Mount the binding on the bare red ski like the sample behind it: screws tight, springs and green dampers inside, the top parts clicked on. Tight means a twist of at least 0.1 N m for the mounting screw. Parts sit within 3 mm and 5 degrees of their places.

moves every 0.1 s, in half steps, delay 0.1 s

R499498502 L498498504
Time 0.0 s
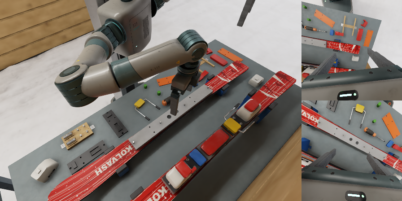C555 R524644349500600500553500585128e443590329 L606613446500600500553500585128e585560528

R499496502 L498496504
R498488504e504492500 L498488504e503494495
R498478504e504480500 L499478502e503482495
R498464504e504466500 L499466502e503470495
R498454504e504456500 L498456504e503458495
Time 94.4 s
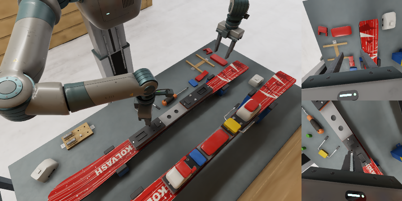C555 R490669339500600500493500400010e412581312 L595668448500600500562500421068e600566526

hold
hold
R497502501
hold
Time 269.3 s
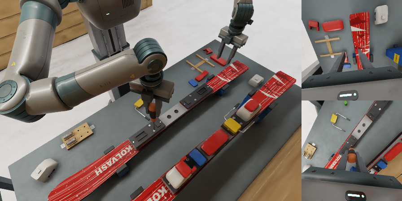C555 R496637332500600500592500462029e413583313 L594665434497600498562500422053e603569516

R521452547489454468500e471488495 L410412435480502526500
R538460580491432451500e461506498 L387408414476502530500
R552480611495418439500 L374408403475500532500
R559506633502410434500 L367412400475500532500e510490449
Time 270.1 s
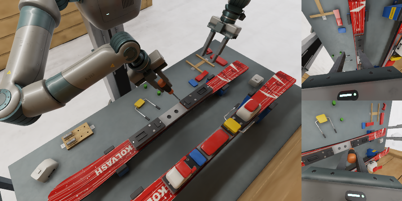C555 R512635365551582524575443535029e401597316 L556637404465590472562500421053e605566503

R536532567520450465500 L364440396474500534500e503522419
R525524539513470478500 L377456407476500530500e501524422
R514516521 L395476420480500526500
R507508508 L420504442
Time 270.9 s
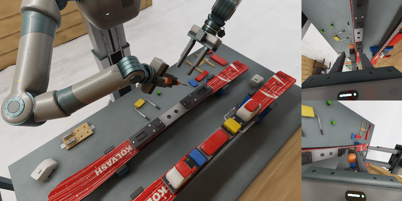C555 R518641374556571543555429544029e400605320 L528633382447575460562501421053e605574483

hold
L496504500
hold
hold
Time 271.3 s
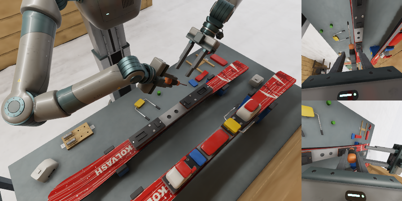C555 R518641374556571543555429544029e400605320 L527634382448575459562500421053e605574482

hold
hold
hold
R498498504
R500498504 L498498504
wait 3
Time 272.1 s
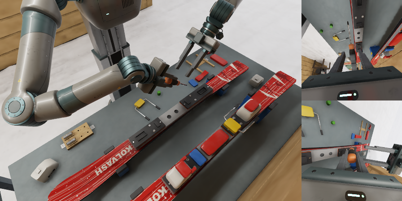C555 R518641374556571543555429544029e400605320 L527635382448575459562500421053e605574482

hold
L489512495
L479526487
L470542480
L467550477
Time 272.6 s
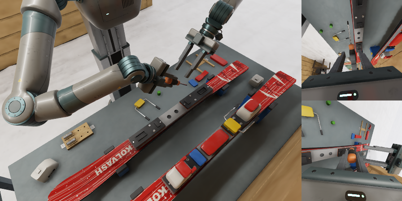C555 R518641374556571543555429544029e400605320 L525637380448575459562500421053e604576479

L467548477
L472540479
L478528487
L487516494
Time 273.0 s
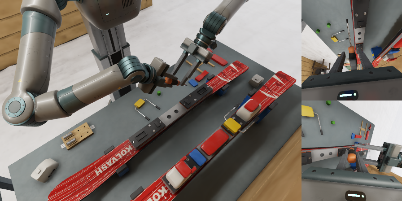C555 R518641374556571543555429544029e400605320 L521644377448575459561500421053e603581474

hold
L496502500
hold
L497500501
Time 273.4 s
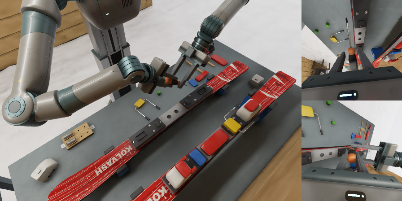C555 R518641374556571543555429544029e400605320 L520646376448575459562500421053e602582473

hold
hold
L499498502500500500460
L499498502500500500460
L499498502500500500460
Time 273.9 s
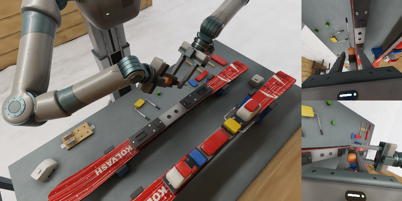C555 R518641374556571543555429544029e400605320 L519647376448575459562500421051e602582472

L498498504500500500490
L498498504500500500490
L496498503500500500490
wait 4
R499498502500500500521
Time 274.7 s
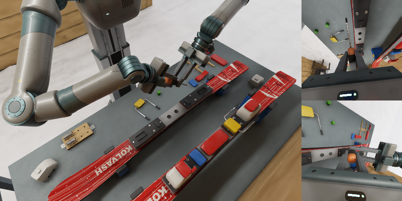C555 R518641374556571544555429544029e400605320 L519647376448575459562500421029e602582472

hold
L499498502
hold
R492492498
R485480490
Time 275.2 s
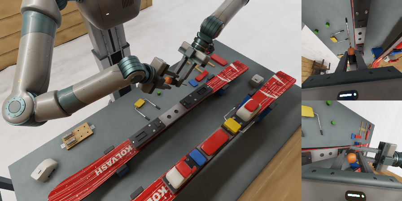C555 R518641374556571544555429544050e400605320 L519647376448575459562500421029e602582472

R471464478
R459448470
R452440467
R452438467
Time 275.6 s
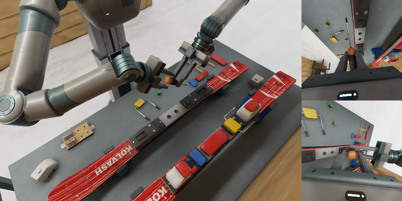C555 R513635370556571543555429544050e396602319 L520647376448575459562500421029e602582472

R442450460496500503500
R423466448493498510500
R396486430487498516500 L499510506502500496500e501494494
R371508417482498522500 L501530516508500488500
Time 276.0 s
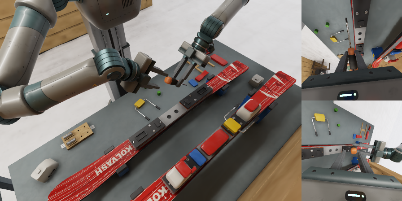C555 R501627361553574541558433547050e383593317 L520647376448575459562500421029e602582472

R356524408480498526500 L500560531515500479500
R349536404479496528500e394446520 L502590546525500468500
R349544404479496528500 L503616555532500458500
R349550404478496527500 L508632560538502452500
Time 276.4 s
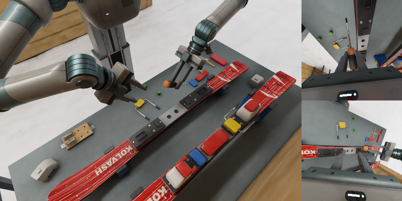C555 R480631347542584534565446553050e369586319 L520658381457584467562500421029e601582469

R351554405478498527500 L508638560539502448500
R351556405477498529500 L510638556539500448500
R350560407477498529500 L511628550535500453500e440544392
R352562408477496529500 L511610537530500459500
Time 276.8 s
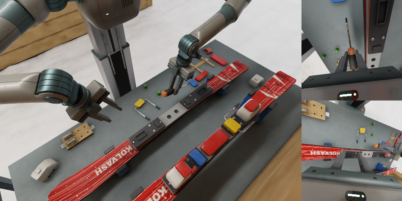C555 R452642329527594522571465561050e350578327 L521683391486599490561501421029e593590449

R354566408478498527500 L509590527522502469500
R355568409478498527500 L505572516
R362570413478498527500 L503554508
R372572420478498525500 L502536505
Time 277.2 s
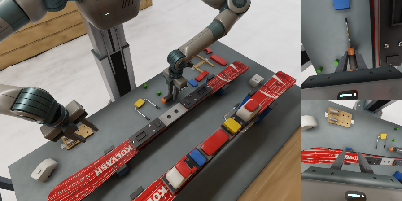C555 R428653314512599511574484565050e340575333 L522697394500600500561500420029e586597440

R396570434480498521500 L501520503
R423564452484498519500
R450552470488498514500 L499504502
R476534486
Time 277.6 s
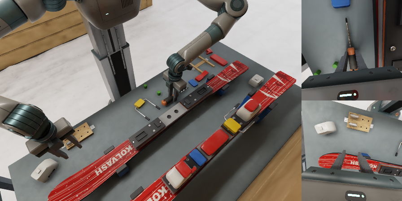C555 R414664305502600502575497566050e337574336 L522700394500600500561500420029e585598440

R491520496
R499510502
R500504504498500499500
hold
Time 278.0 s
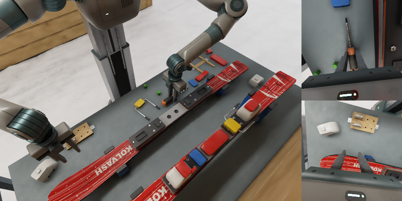C555 R412668303500600500574500567050e337576336 L522700394500600500560500420029e585599440

hold
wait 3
L501498503
R503496504 L503498504
hold
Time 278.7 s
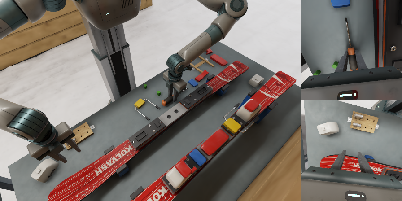C555 R412668303500600500574500567050e337576336 L522700394500600500561500420029e585599440

hold
hold
hold
R500498504500500500508 L501498503500500500516
hold
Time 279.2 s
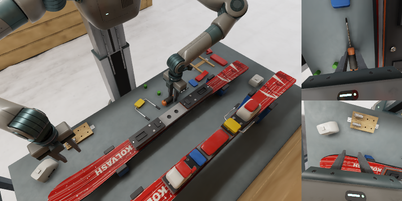C555 R412668304500600500574500567050e337576336 L523700394500600500561500420029e585599440

hold
hold
R492500512 L499490502
R478504529500502500500 L499472502
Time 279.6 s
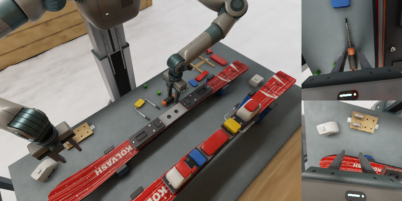C555 R412668304500600500574500567058e337576336 L523700394500600500561500420045e585598440

R458510557 L499456502
R435518584500504500500 L500448504
R418526604500506500500 L512440513500496500500
R410536616500506500500 L533432528500490500500
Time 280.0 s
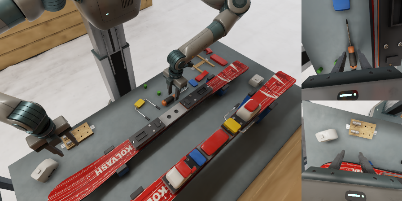C555 R403671315500600500576500565058e329570342 L523692394500600500561500421045e587594441

R413546615500506500500 L563428549500484500500e551442564
R422554606 L591432568500480500500
R437556585500504500500 L610438584500478500500
R457556559 L620444591500478500500
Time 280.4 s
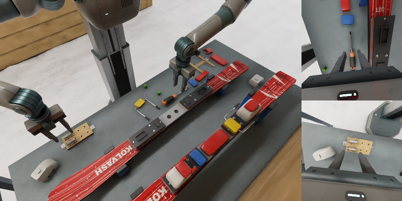C555 R391678331500600500577500563058e323564348 L533682402500600500567500426045e594587449

R474548534 L622450595500476500500
R487534518502502501500 L624454596500476500500e539444658
R495520506 L626458597500476500500
R498510504 L626460597502476501500
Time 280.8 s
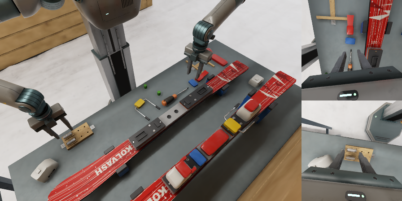C555 R386686336500600500578500562058e322564349 L554674417500600499577500436045e603578475

L627464600503476499500
R501502503 L628466598501476498500
R501500503 L628470598501476498500
L628474598500476500500e476470636
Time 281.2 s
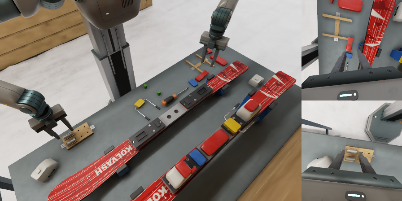C555 R386687337500600500578500562058e323565349 L577668434500600500586500448045e604569509

L622480595500476500500
L614484589500478500500
L598494576501482498500
L578502559501486498500
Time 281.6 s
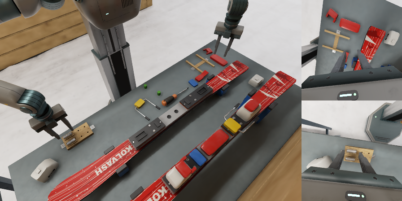C555 R386687337500600500578500562058e323565349 L595665447499600499591500459045e601566525

L551510541501490498500
L527512522
L511512510
L501508503
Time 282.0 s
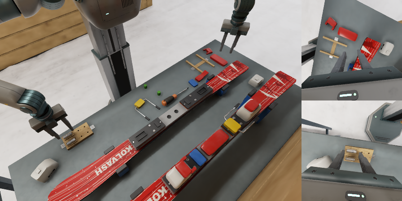C555 R386687337500600500578500562058e323565349 L604667454500600500593500464045e598566532

L499506502
hold
hold
hold
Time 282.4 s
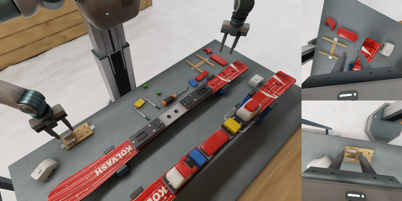C555 R386687337500600500578500562058e323565349 L604668454500600500593500464045e598567532

hold
hold
R497500501 L497498501
hold
hold
L497498501
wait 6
R499512502
R500526500
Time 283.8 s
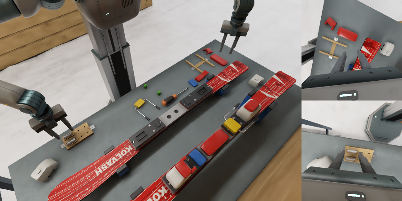C555 R386687336500600500578500562058e323565349 L603668454500600500593500464045e598567532

R500534500498502499500
R498532499
R497524501
R498516504
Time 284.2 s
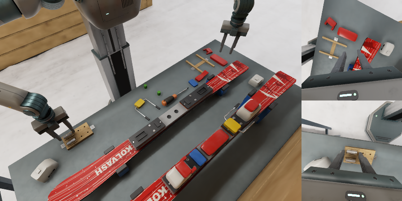C555 R386693336500600500579500561058e324569347 L603668454500600500593500464045e598567532

R499508502
R499504502
hold
hold
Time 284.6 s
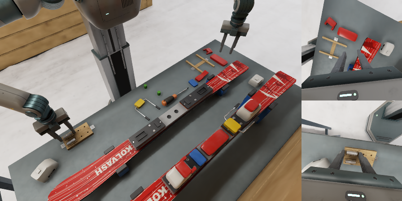C555 R386694336500600500579500561058e324570347 L603668454500600500593500464045e598567532

hold
R499498502500500500460
R499498502500500500460
R499498502500500500460
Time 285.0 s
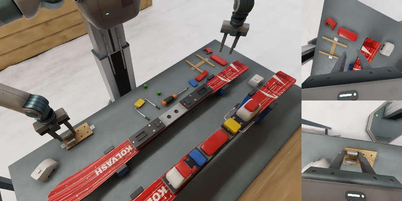C555 R386695336500600500579500561043e324570347 L603668454500600500593500464045e598567532

R499498502500500500490
R499498502500500500490
R499492502500500500490
R504484504
R532466512
R567452523
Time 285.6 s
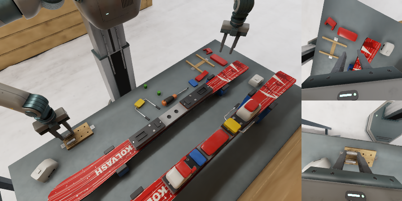C555 R387692337500600500579500561043e324569347 L603668454500600500593500464045e598567532

R606448533
R635450543e559564449
R653458548 L500500500
R659462549
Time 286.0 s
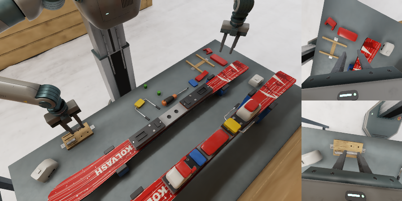C555 R404685342500600500579500561043e328575343 L603668454500600500593500464045e598567532

R661466550
R660468551
R660470551
R660472551e674586444
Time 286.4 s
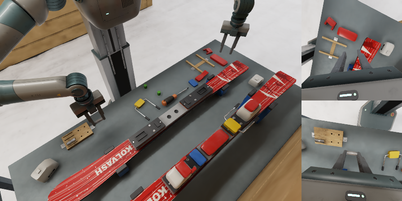C555 R431680350500600500579500561043e348591332 L604668453500600500593500464045e598567532

R662474552e684576454
R660476551e691562464
R662476552
R660478551
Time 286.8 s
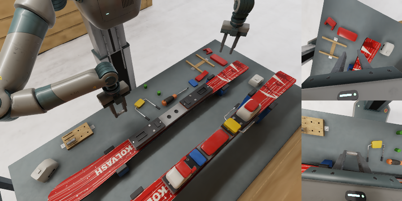C555 R458676358500600500579500561043e377604323 L604668453500600500593500464045e598567532

R662478552
R660480551
R660480551
R660482551
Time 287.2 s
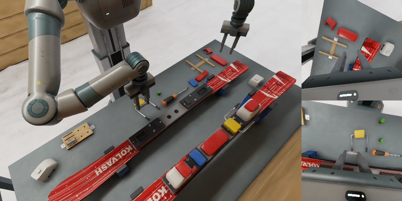C555 R485673366499600500579501561043e409611323 L604668454500600500593500464045e598567532

R663482550499498497500e670500541
R660482551e664492549
R660484551e657486557
R660486551e650484567
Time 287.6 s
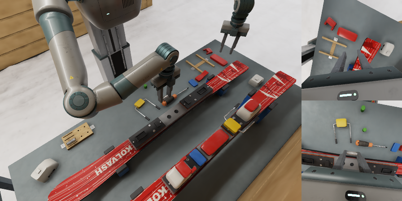C555 R516670375499600500579501562043e444612331 L604668454500600500593500464045e598567532

R661488550e646480575
R659490549e639476583
R651492547e630474588
R638496542e615474587
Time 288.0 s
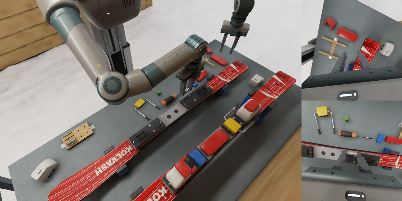C555 R539669382499600500578501562043e462609341 L604668454500600500593500464045e598567532

R611504533e593480578
R584510524e567484563
R547514513
R521514504
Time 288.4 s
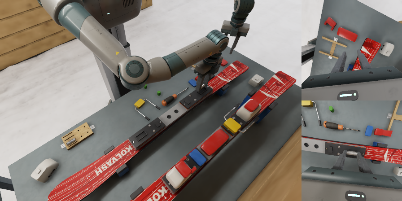C555 R559670388499600500578501562043e480605355 L604668454500600500593500464045e598566532

R503510499501500498500
R498506499
hold
hold
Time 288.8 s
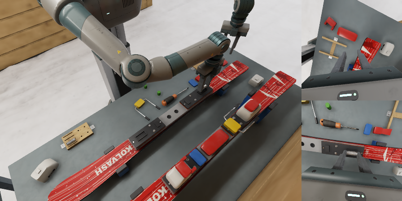C555 R560671388500600500578500562043e480606356 L604668454500600500593500464045e598566532

hold
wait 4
R496498500
R495498497
hold
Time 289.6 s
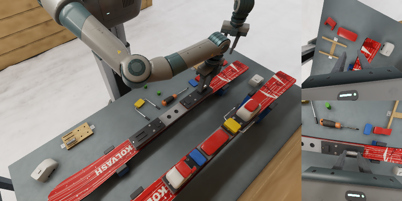C555 R560672388500600500578500562043e480606356 L604668454500600500593500464045e598566532

hold
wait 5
R497500501
R497504501
R497506501
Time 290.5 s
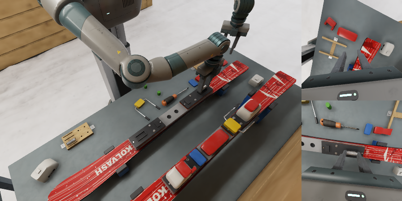C555 R559672388500600500578500562043e480606356 L604668454500600500593500464045e598566532

R497508501
R497512501
R497516501
hold
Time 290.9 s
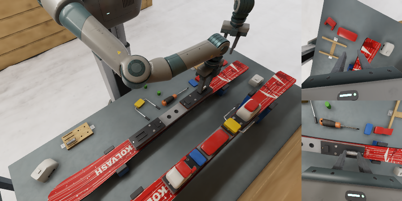C555 R560674388500600500578500562043e480607356 L604668454500600500593500464045e598566532

R497506501
hold
hold
R497500501500500500515
hold
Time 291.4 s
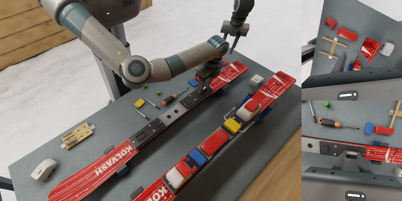C555 R560675388500600500578500562043e480608357 L604668454500600500593500464045e598566532

hold
hold
R496494500
R496482500
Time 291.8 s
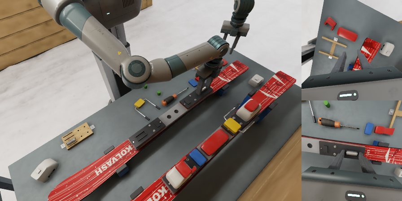C555 R560675388500600500578500562058e480608357 L604668454500600500593500464045e598566532

R490468497
R460466486
R422472472
R383484457e413516420
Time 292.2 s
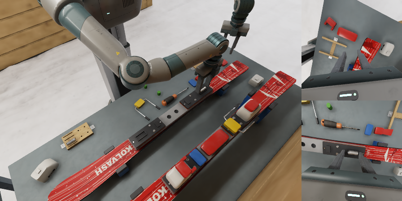C555 R555671386500600500578500562058e476607352 L604668454500600500593500464045e598566532

R358492449e390518411
R344498446e377518411
R337500445
R337502445
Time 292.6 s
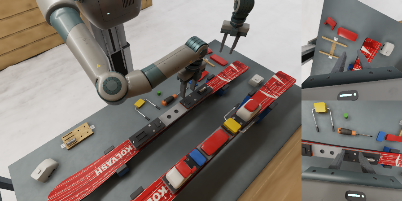C555 R531670378501600500578499562058e456610337 L604668453500600500593500464045e598567532

R337502445
R338504443
R338506443
R338506443e342488454
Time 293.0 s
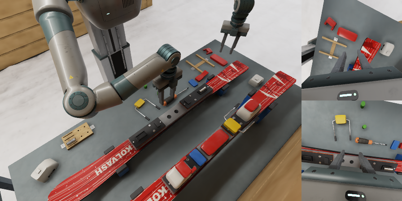C555 R505670368501600500578499562058e431612327 L604668454500600500593500464045e598567532

R337508445e338480461
R338508443
R337508445
R338508443
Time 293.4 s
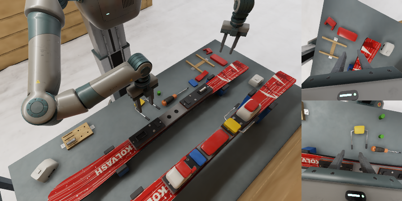C555 R482672360501600500578500562058e410610322 L604668454500600500593500464045e598567532

R340508444
R340510444
R340510444
R340512444e332424536
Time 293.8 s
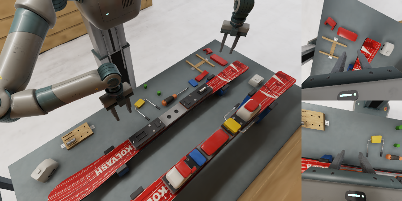C555 R453674350501600500578499562058e372601323 L604668454500600500593500464045e598567532

R342512445
R341516447
R342516445
R342520445
